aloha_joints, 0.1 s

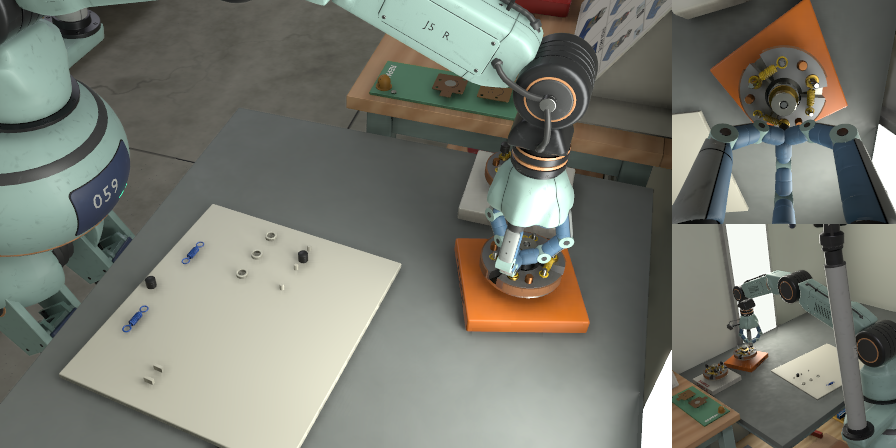R joints 3 59 44 0 68 40, 666 -35 81, 0 0 -100, 73 -68 0, 0, tips 0 -7 132, 7 4 132, -7 4 132. Torso joints 272. Base. Camera 666 -708 717, -24 70 -67, 95 32 0
[0.051, 1.038, 0.775, 0.006, 1.187, 0.694, 0.00, 0.000, -0.007, 0.132, 0.007, 0.004, 0.132, -0.007, 0.004, 0.132, 0.272, 0.000, 0.000, 0.000]

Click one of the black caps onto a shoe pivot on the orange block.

[0.050, 1.076, 0.754, 0.007, 1.175, 0.694, 0.02, 0.000, 0.007, 0.122, -0.012, -0.007, 0.115, 0.012, -0.007, 0.115, 0.271, 0.000, 0.000, 0.000]
